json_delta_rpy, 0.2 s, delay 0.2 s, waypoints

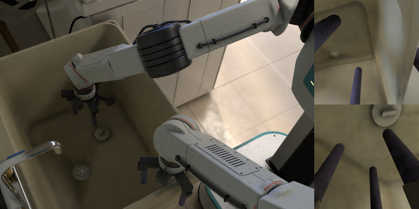R 570 -511 64, 0 0 -100, 0 100 0, 80. L 506 -92 265, 0 0 -100, 0 100 0, 116. Camera 765 198 1215, -31 -45 -83, -87 49 5

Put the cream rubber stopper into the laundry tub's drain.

{"right": {"position": {"x": -1.8, "y": 6.5, "z": 0.1}, "rotation": {"roll": 0.1, "pitch": 0.1, "yaw": 0.0}}, "left": {"position": {"x": -0.5, "y": -0.2, "z": 0.1}, "rotation": {"roll": -0.1, "pitch": -0.1, "yaw": 0.0}}}
